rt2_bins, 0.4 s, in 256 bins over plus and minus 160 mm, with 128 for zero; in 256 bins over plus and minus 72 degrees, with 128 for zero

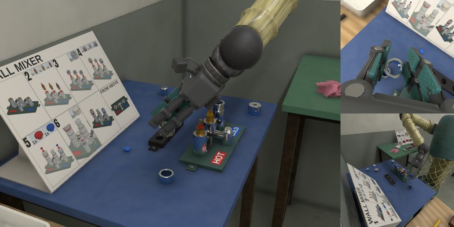R 772 295 1009, 60 36 -72, 51 -86 0, 33. Camera 335 876 1390, 52 -73 -45, -82 -58 -1

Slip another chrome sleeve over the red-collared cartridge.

0 119 55 136 128 128 119 255
